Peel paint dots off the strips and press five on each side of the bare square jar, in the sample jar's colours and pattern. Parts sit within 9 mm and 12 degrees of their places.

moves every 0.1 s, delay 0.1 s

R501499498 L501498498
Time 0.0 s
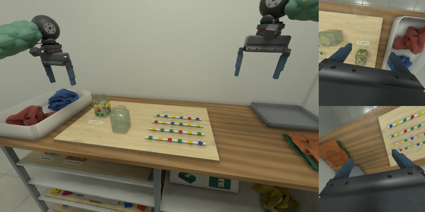C527 R580535374500600500405500531110e656498274 L387551406500600500405500531110e320535306

R497500499 L505499498500497500500
R491502500500499500500 L511500499500492500500e505497509
R482505501 L521502499500487500500e507498513
R473508502500498500500 L530505498500484500500e510495517
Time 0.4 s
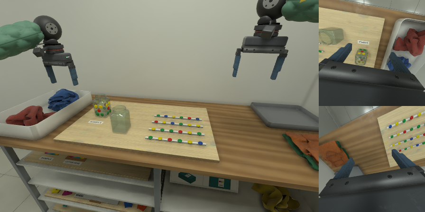C527 R578536375500600500405500530110e655498275 L390552406500600500403500524110e320535307

R464512503500498499500 L541507497500482500500
R457514504500498499500 L548508497500481500500
R452516504500498500500e473499532 L553509498501481500500
R450516505500498500500e470498532 L555509498501480500500e522473523
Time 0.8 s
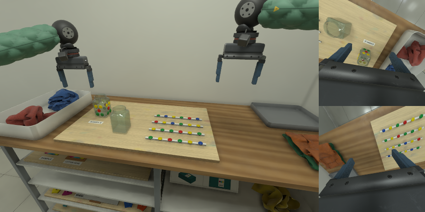C527 R562542377501600499404502528110e649497283 L407556406500600500400500498110e324532313

R450515505501498500500e469498533 L555510497500480499500e525472524
R450516505501498500500e468501534 L554510497500481499500e526473526
R449516504500498500500e466502534 L554515497500481499500e527484530
R450516505500498500500e464504534 L551519498500481500500e526492531
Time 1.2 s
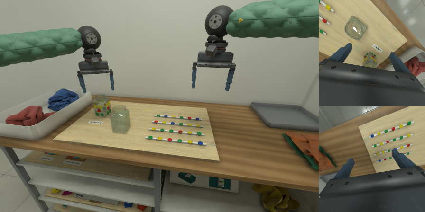C527 R538550379502600499403502525110e634495297 L432562405500600500405500468110e335520324

R449516505500498500500e463504533 L543524498500481500500
R449516505500498500500e461505532 L533526498501482500500
R450517504500498500500e461507531 L520524498501486499500
R451519504501498500500e460509531 L510519498500492499500e507507511
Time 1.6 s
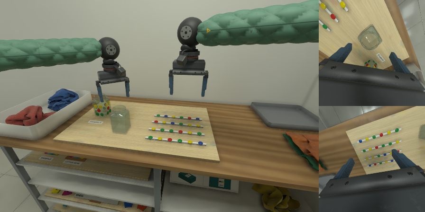C527 R520556381503600499403503522110e623495306 L445571404499600500415499447110e341518331

R453522504501497500500e461511530 L503511498500496499500e503510508
R456526504e462515529 Le502508506
R464528503500498500500e468517525 L501499499
R474529502500498500500e475518522
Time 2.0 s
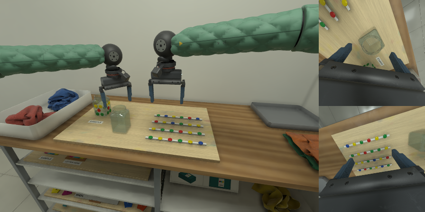C527 R501566384503600499402503520110e608497316 L447576404500600500418500442110e342521333

R486525501e484517516
R494519500e491514511
R499512498
hold
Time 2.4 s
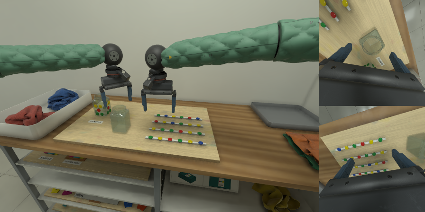C527 R495576385503600499402504518110e602501321 L447575404500600500418500443110e343520333

hold
hold
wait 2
L501498498
R501497498 L501497497
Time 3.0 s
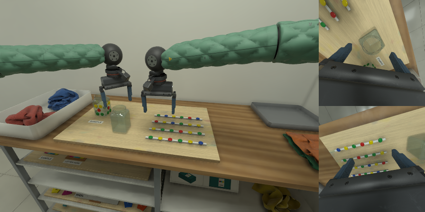C527 R495577385503600499402503518110e602502322 L447575404500600500418500443110e342520333

L501496497
L501497498
hold
hold
L501498499e505496504
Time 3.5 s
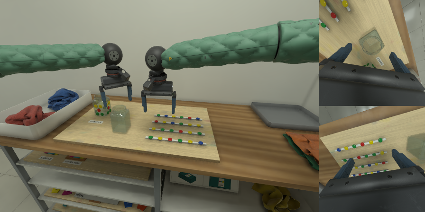C527 R495576384503600499402503518110e602502322 L447575404500600500418500443110e342520333

Le506488501
R501498498 Le507482499
Le508479498
Le509478498
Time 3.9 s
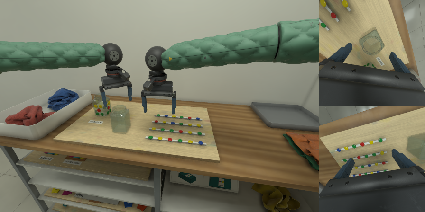C527 R496576384503600499402503518110e602502321 L447575404500600500418500443110e344514331

Le510478498
Le511477498
Le512476498
hold
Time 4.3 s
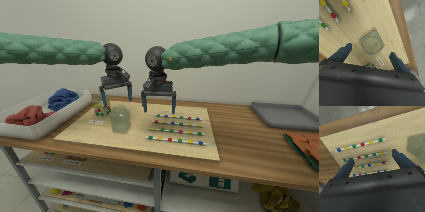C527 R495577384503600499402503518110e602502322 L447575404500600500418500443110e347505328

hold
hold
L500508499e502509508
L500518499e498521512
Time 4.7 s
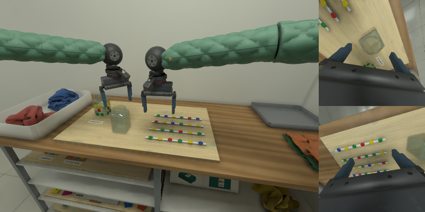C527 R495577384503600499402503518110e602502322 L447575404500600500418500443110e347503328

L500529499e495534516
L500532500e494540517
R501499499 L500535499e495541516
L500534498e496539514
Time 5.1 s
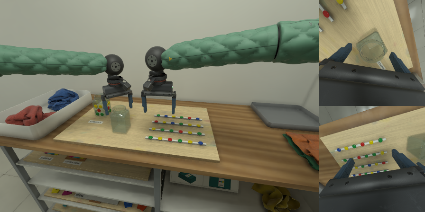C527 R495577384503600499402503518110e602502322 L447587404500600500418500443110e344514332

L501528498501501500500e498533512
L501520499e499527510
L501510499e502516508
hold
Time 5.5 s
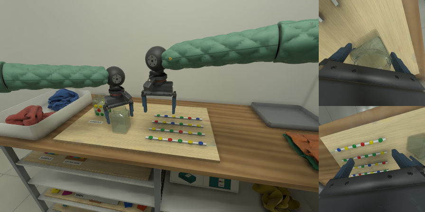C527 R496577384503600499402503518110e603502321 L447599404500600500418500443110e342529335

hold
hold
L500498498500500500460
L500499499500500500460
L500499499500500500460
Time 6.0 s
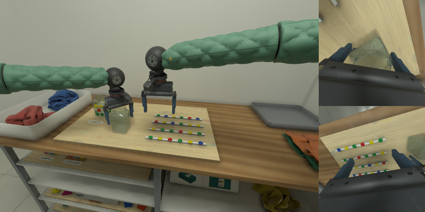C527 R496577384503600499402503518110e602502321 L447599404500600500418500443109e341529335

L501498499500500500460
L501498499500500500490
L501498499500500500490
L500498499500500500490
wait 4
L501491499
L501484499500498499500
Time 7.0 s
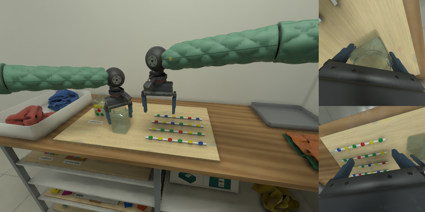C527 R496577384503600499402503518110e602502322 L447599404500600500418500443100e341529335

L502481499501491495500
L503482499502483491500
L503485500503477487500
L502487501502474484500e485511485
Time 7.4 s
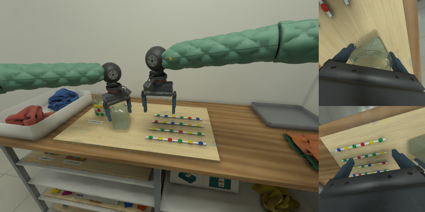C527 R496576384503600499402503518110e602502321 L447592405511599504432510428100e337532331

L501489502500473482500
L501490503499474482500
L500492504497474482500
L499493505496474482500
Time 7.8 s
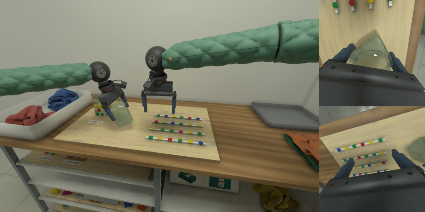C527 R496576384503600499402503518110e603502321 L448589406531595510463521410100e331536325

L498495505494475481500
R500499499500500500460 L498496505493476480500
R498504499500500500460 L498498505491476480500
R496511498500500500460 L498500504490476479500
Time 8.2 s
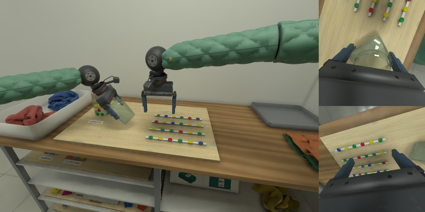C527 R495577385503600499402503518100e602502322 L447588409553583517508515401100e324546316

R493521498500499500460 L499502503489479479500
R490530499500499500460 L500502502488480479500
R487537499500500500471e483521516 L501504502487480478500
R485539499e481521516 L502504501486481478500
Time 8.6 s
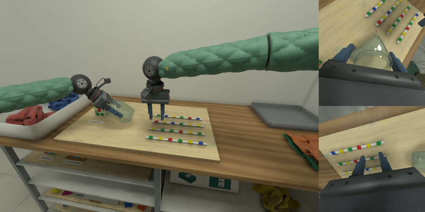C527 R492587385503600499402504517031e601506325 L447590411568570521535494407100e320552310

R486539499e482523516 L502504500485483478500
R488539499e483525516 L503502499484484477500
R493533499 L502502499483486477500
R496526499 L502500499483488478500
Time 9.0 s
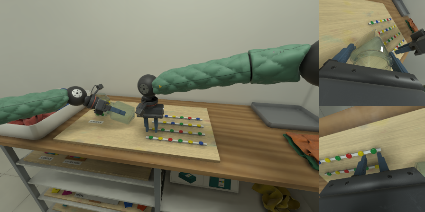C527 R487604385504600499402504518031e595514330 L448593411582551526549460423100e317557305

R499518498 L502499499485490481500
R500511498 L501498499488493486500
R500504499 L501497498493496492500
hold
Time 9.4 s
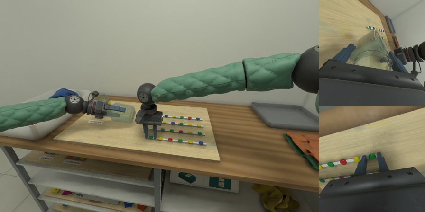C527 R486611385503600499402503518030e594518332 L448593412589535529545434440100e316560302

hold
L500498499
R501501499500500500470
L500497499501500499500
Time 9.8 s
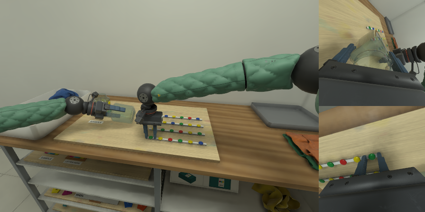C527 R486611385503600499402503518030e594519332 L448593412589535529545434441100e316560302

hold
hold
R501501499
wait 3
R501491499500499500500
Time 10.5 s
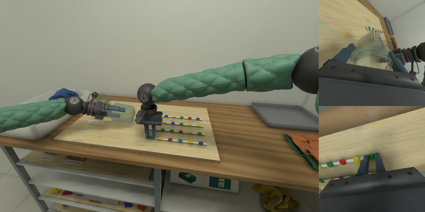C527 R486611385503600499402503518019e594519332 L448593412589534529545434440100e316560302

R499479501500498501500
R495462509500494505500e499496499 L501497498
R489453517499489509500
R484452526499486511500
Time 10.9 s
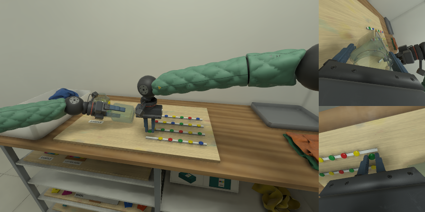C527 R484601387499600499401499512019e595517331 L448593412589534529545434440100e316560301

R480457533499485512500
R475460539499485512500
R472466538499485512500e469521515
R468477535499485512500
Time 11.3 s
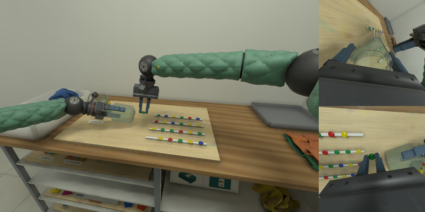C527 R474582404481598494403480488019e589523335 L448593412589534529545434440100e316560301

R466489528500486512500
R470508516500489510500
R479519506500492508500
R488520500500495504500
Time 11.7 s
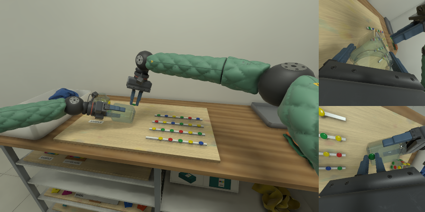C527 R463582412470595489409468474019e580530339 L448593411589534529545434440100e316560301

R494513497
R497505497
hold
R500500498
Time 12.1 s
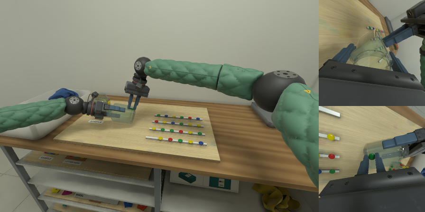C527 R460587412468594488411466471019e579536340 L448593411589535529545434440100e316560301

hold
R500500498500500501510
R500500498500500501508
hold
hold
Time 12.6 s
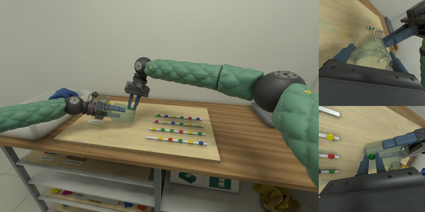C527 R460587412467594488411465471027e579536340 L448593411589535529545434440100e316560301

R501498498
R504491499500501499500
R509482502500502498500
R518477508500506496500e494485498
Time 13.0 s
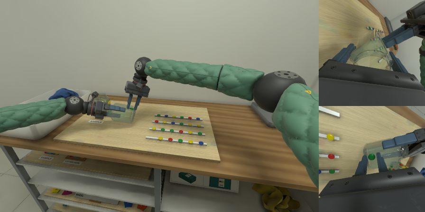C527 R460586412468594488411466471027e579536340 L448593411589534529545434440100e316560301

R528482514501510492504
R537496522501512490500
R542511529501514489500
R545521532501514489500
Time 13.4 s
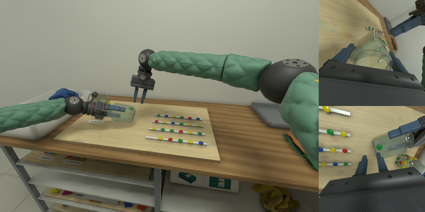C527 R471580418476597493405475482030e580528338 L448593411589534529545434440100e316560301

R545524533502514488500
R541531529502515488500
R533538523502514488500e481512506
R524543515502513489500
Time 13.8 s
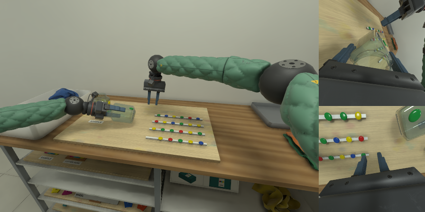C527 R490593432492600498400492505031e579530339 L448593411589534529545434440100e316560301

R514541508502511491500
R507533503501507494500
R502520500
R500509498
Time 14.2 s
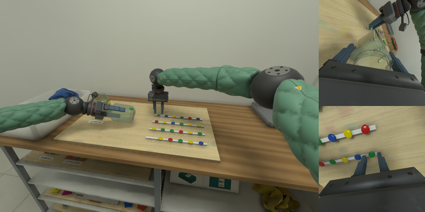C527 R495608436503600499402503517031e576533340 L448593411589534529545434440100e316560301

hold
hold
hold
R501499498500500500469
hold
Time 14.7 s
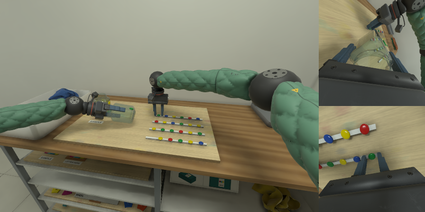C527 R495611436503600500402503517031e576535341 L448593411589534529545434440100e316560301

hold
hold
R500499498
hold
hold
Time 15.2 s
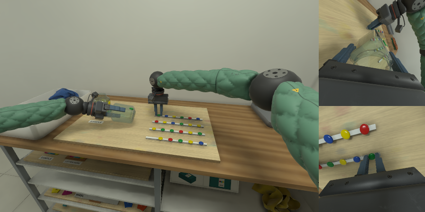C527 R495611436503600500402503518019e576535340 L448593411589534529545434440100e316560301

hold
R500489498500499500500
R499477497500498501500
R493460495499494505500
R485451491499489509500
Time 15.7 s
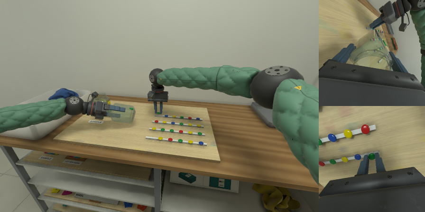C527 R494603435501600499401501514019e577532339 L448593411589534529545434440100e316560301

R474451486499486511500
R463457480499486512500
R453465476499485512500e483501503
R451472475499485512500e481504504
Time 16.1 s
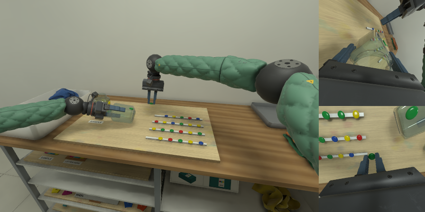C527 R482587430487599497401487497019e577529339 L448593411589534529545434440100e316560301

R453478475499485512500
R458486478498486512500
R467503483499488510500
R475518488499491508500
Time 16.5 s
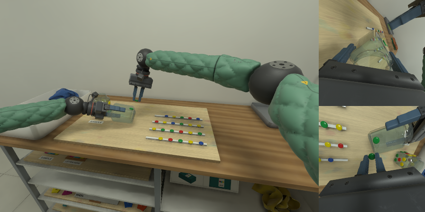C527 R464580421473596491407471477019e574530340 L448593411589534529545434440100e316560301

R486520492
R494513495500498502500
R498505497
hold
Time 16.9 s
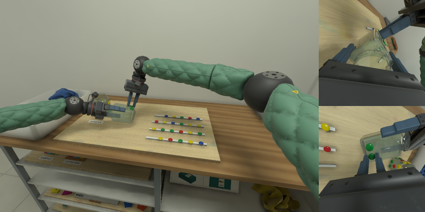C527 R458587419468594489411466471019e572537341 L448594411589534529545434440100e316560301

hold
hold
R501500499500500500510
R501500499500500500508
hold
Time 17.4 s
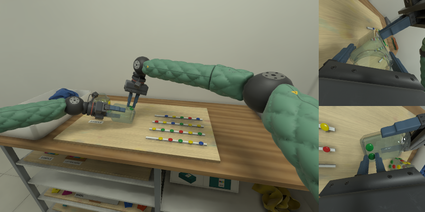C527 R458587419468594489411466471019e572537341 L448594411589535529545434440100e316560301

hold
R500497498
R503491499
R508483500500502499500
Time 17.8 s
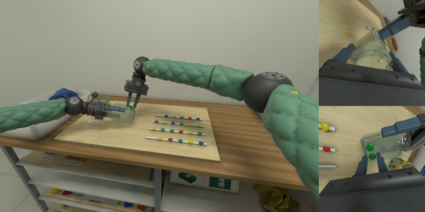C527 R458587419468594489411466471027e572537341 L448593411589534529545434440100e316560301

R518478499501506496500
R527479494501509492504e507478494
R536493487501512490500e517478492
R540509481501514489500
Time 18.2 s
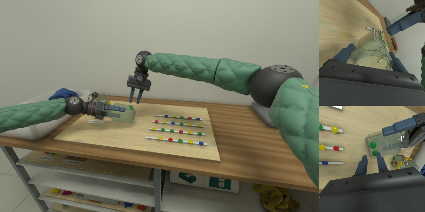C527 R466580418474596492406473479027e579527338 L448593411589534529545434440100e316560301

R539526478501515488500
R535535477501515488500
R529540476501515488500
R526541477501514488500e503499499
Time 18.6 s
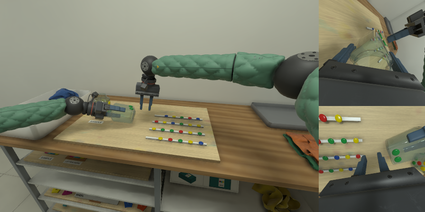C527 R479590410487599497401487497031e588523335 L448593412589534529545434440100e316560301

R522539480501513489500e497500501
R517535485500511491500e494505503
R509527491500507495500e492509505
R504516496
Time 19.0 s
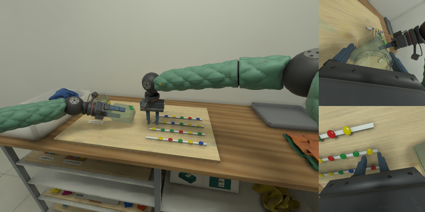C527 R488606403502600499401502515031e590522334 L448593412589534529545434440100e316560301

R501506498
hold
R500500499
hold
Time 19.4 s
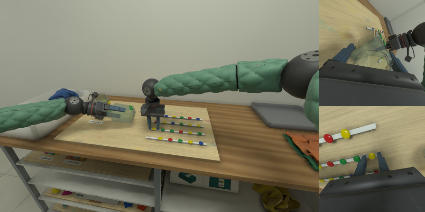C527 R489611402503600500402503518031e590523335 L448593412589534529545434440100e316560301

R500500499500500500469
hold
hold
hold
hold
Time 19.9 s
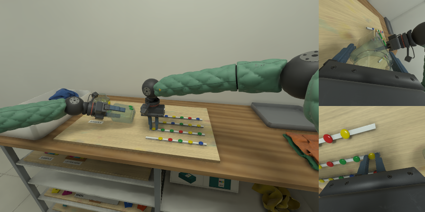C527 R489611402503600499402503518019e590523335 L448593412589534529545434440100e316560301

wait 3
R500490499500499500500
R498478500500498501500
R491461503500494505500
R483451506499489509500
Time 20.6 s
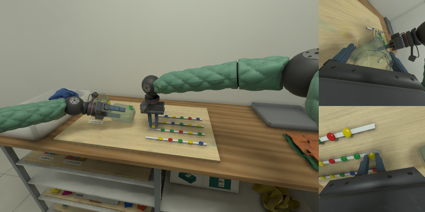C527 R487603403501600499401501514019e591521334 L448593411589534529545434440100e316560301

R476446508499486511500e489502504
R469450509499486511500e481504506
R460455509499486512500e472509510
R452463508499485512500e464515513
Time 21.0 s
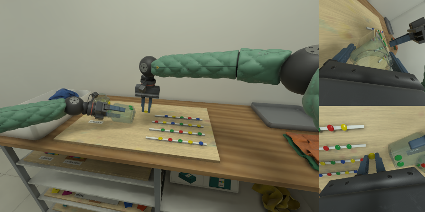C527 R475583407485599496401485494019e586520335 L448593412589534529545434440100e316560301

R447475506499485512500e459520514
R445486504500486512500
R455502500500488510500
R467515497500491508500
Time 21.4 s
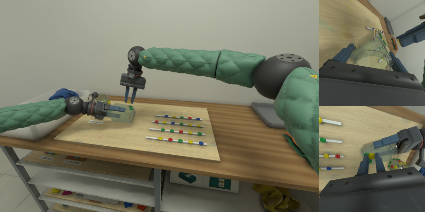C527 R456577409473596491407471477019e575525338 L448593412589534529545434440100e316560301

R483517497500495505500
R492512497
R498505497
hold
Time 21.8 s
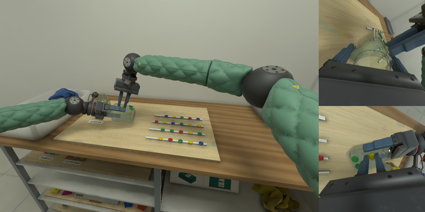C527 R449583409468594489410466471019e570533341 L448594411589534529545434440100e316560301

hold
hold
R500500498500500500510
R500500498500500500508
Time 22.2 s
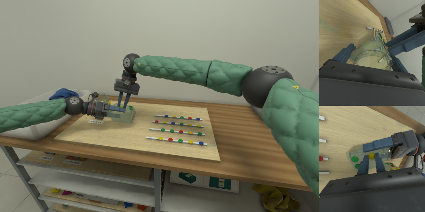C527 R449583409468594489410466471019e570533341 L448594411589535529545434440100e316560301

hold
hold
R501498498
R504491499
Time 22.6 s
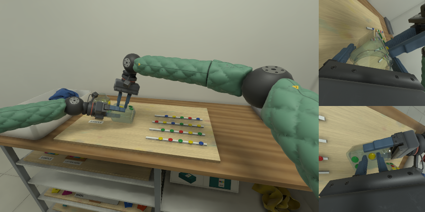C527 R449583409468594489410466471027e570533341 L448594411589534529545434440100e316560301

R509482501500501499500
R523479504500505496500
R537483506500508494504e510484495
R549497508501510492500
